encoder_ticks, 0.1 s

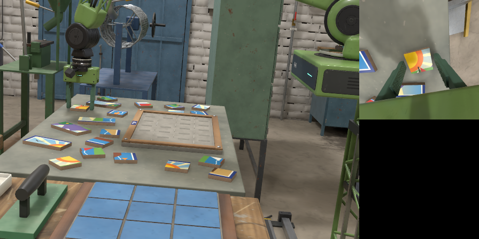R joints 16 61 99 0 20 -105, 857 -227 -4, 0 0 -100, 100 -1 0, 68. Torso joints 816. Base. Camera 487 1457 391, 2 -97 -24, -100 -4 8
2228,2746,3171,2048,2275,851,68,816,0,0,2048

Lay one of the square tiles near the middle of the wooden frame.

2228,2746,3171,2048,2275,851,43,816,0,0,2048
